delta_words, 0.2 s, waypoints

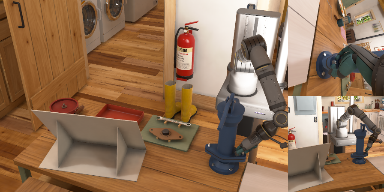R 367 958 1087, -24 92 32, -89 -8 -44, 10, tips 14 23 91, 15 54 92, 5 36 62. Base. Camera 1035, -1 53 85, 100 2 0

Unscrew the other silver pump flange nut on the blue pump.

R right 3 down 1 away 3 tipaway 5 cw 30 tipleft 7 close 7t500504500i500495500m500500501 B500500499
